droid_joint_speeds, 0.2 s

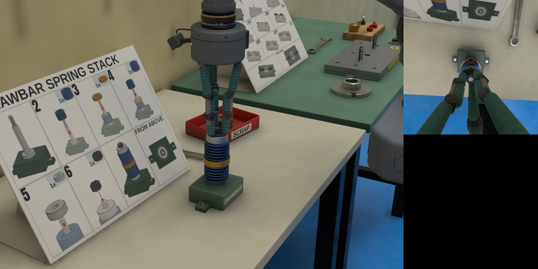R joints 64 -112 45 62 -25 87 156, 441 199 159, 0 0 -100, 71 -70 0, 18. Torso joints 751. Camera -71 1151 631, 45 -79 -41, -87 -50 0

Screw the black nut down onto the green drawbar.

[0.17, -0.17, 0.16, -0.30, -0.12, 0.20, 1.03, 0.77, 0.005]
